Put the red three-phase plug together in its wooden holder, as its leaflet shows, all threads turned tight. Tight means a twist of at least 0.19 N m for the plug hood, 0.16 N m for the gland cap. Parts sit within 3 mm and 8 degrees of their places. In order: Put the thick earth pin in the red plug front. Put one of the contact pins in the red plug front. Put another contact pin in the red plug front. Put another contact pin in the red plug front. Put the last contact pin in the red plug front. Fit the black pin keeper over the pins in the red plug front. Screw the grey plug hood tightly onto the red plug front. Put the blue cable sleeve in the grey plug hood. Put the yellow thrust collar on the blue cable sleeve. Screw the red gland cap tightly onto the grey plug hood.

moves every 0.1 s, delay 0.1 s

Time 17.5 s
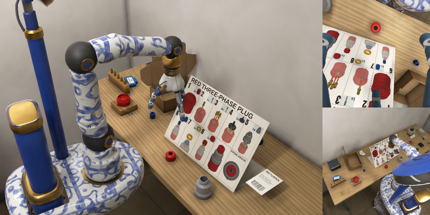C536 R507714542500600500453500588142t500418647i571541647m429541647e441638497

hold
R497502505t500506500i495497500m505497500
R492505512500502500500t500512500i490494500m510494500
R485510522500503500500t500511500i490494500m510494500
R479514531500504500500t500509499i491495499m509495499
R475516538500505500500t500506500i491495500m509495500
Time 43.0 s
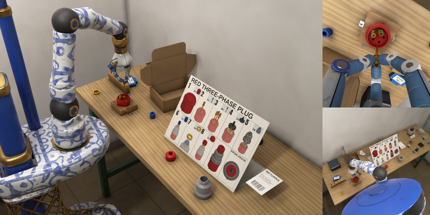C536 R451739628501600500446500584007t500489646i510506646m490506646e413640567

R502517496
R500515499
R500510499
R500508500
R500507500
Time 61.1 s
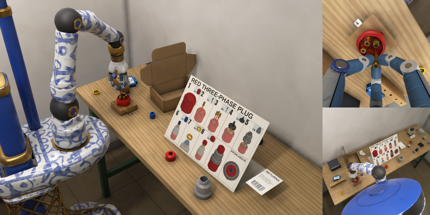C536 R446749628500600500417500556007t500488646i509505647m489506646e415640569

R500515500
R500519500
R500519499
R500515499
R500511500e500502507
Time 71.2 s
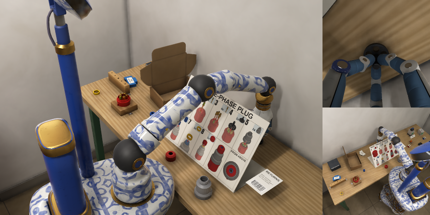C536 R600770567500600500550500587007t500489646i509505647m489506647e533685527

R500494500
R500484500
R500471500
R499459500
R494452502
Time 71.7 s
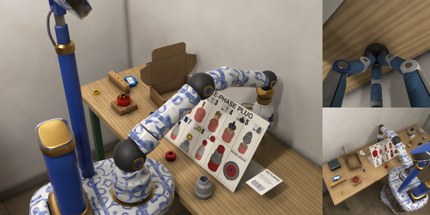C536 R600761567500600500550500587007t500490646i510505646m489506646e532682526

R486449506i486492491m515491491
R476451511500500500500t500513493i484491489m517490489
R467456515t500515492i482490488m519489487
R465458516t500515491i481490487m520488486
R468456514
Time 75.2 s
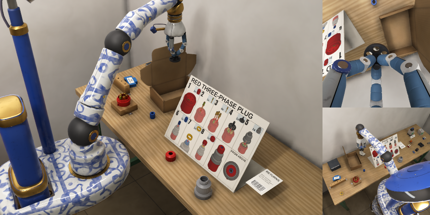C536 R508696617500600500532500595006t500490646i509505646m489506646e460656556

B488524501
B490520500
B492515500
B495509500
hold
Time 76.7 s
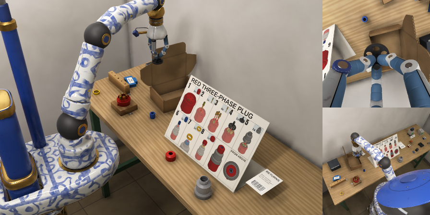C536 R488705623500600500525500597006t500490646i509505646m490507646e441650559

R457539495500490500500
R456540495500490500500
R455541495500489501500
R456540499500489501500
R458539505500490501500
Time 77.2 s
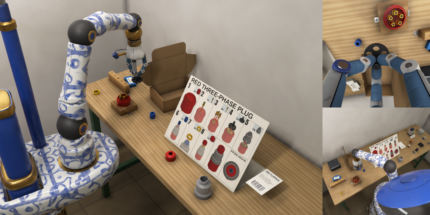C536 R464728620500600500505500600006t500490646i509505646m490507646e430643550

R463536513500491501500
R471532518500492500500
R482527514500495500500
R492520507
R498511502
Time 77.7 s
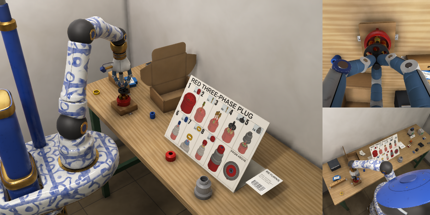C536 R448746626500600499492501600006t500490646i509505646m490507646e428646557

hold
hold
hold
hold
R499504499
R499508498500501500500
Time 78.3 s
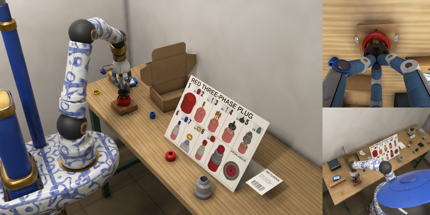C536 R448748626500600500492500600006t500490646i509505646m490507646e429646558

R499509498
R500507499
hold
R500501500
hold
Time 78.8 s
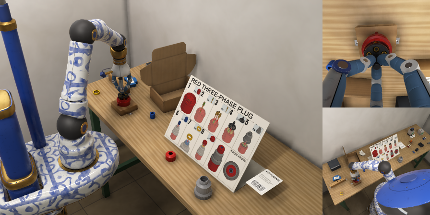C536 R448751626500600500492500600006t500490646i509505646m490507646e429647559

hold
R500503500
R500507500
R500509500
R500508499
R500505499t500513493i480490487m520488486
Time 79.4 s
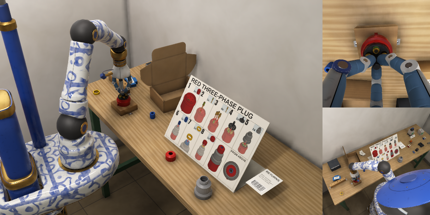C536 R448754626500600500493500600006t500490646i509505646m490507646e430648560

hold
hold
R500500500500501500500t500507497i490495494m511494494
Rt500500499i500499500m501500500
R500500500500501500500t500499500i501500500m499501500
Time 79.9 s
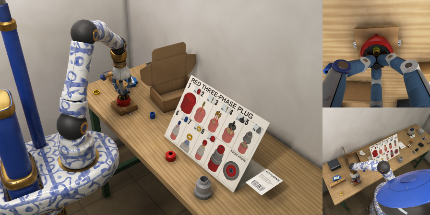C536 R448755626500600500493500600006t500490646i509505646m489506646e430648561

Rt500498500i501501500m499501500
R500501500500501500500t500498500i502501500m498501500
R500499500t500498500i502502500m498501500
R500490500500499500500t500490500i509505500m492504500
R502480497t500485500i513508500m487507500
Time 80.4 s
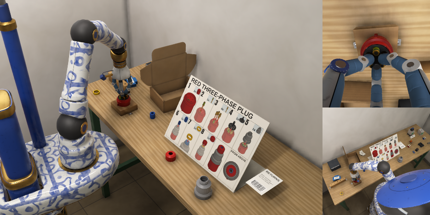C536 R448755626500600500495500600012t500487646i512506646m487508646e430648561

R512483481500502500500t500482500i516509500m484509500
R523491464500506500500t500482500i516510500m483509500
R529496454500509501500t500485500i513508500m487507500
R531498450500509500500
R532498449499509500500
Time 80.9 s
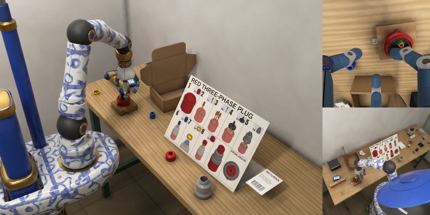C536 R457748612500600500502500600057t500463646i531518646m468519646e429643549

R531498448499510500500
R532499449499510500500
R532499449499509500500
R532499449499509500500
R532498449499510499500
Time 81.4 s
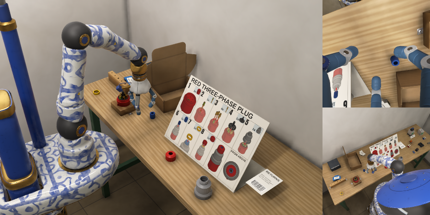C536 R475748585499600501520500598066t500459646i535520646m464521646e428639537

R532498448499510499500
R532499449499510500500
R532499449499509500500
R533499449499509499500
R532499448498510499500
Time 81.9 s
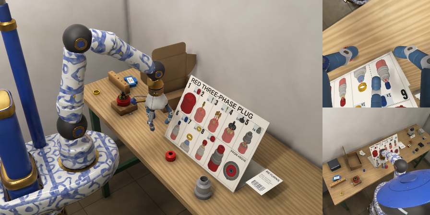C536 R493747557499600501537499593066t500459646i535520646m464521646e431639531

R533498448498510500500
R533499449499509500500e522506502
R533499449499509499500e525508502
R532499449499510499500
R532499448499510499500
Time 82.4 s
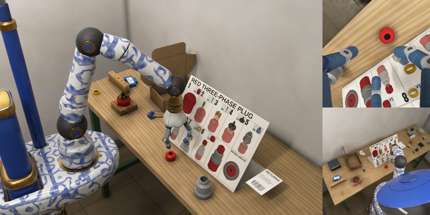C536 R512746529499600500553500585066t500459646i535520646m464521646e443642531

R532499448499509499500
R531499449499509499500
R529499453499509500500
R526499459499508500500
R520500469499506499500
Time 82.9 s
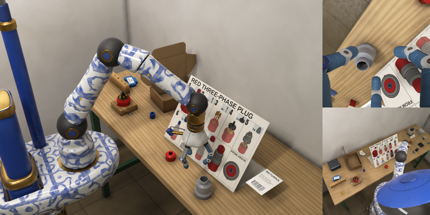C536 R529746502499600500568500574066t500459646i535520646m464521646e460650526

R513500480500504499500
R506499491
R502500498
hold
hold
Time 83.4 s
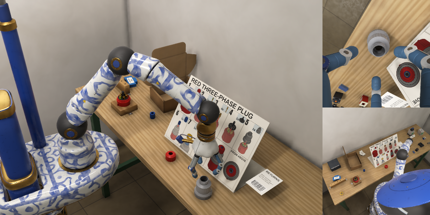C536 R536746492499600500572500569066t500459646i535520646m464521646e467655523

R501508501
R503518503
R504526503
R502531502
R500531500e512510503
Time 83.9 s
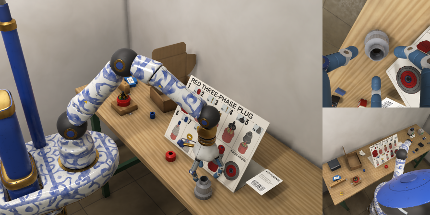C536 R537753493499600500572500569066t500459646i535520646m464521646e470657523

R500528500
R500522500
R499515500
R499507500
hold
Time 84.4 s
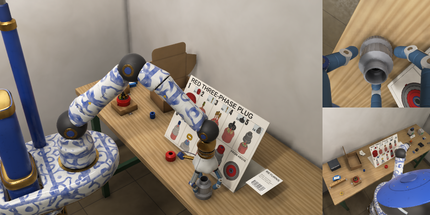C536 R537767493499600500572500569066t500459646i535520646m464521646e475662523

R500500500
hold
Rt500502500i498499500m502499500
Rt500505500i496498500m504498500
hold
Rt500505500i496498500m504498500
Rt500505500i496498500m504498500
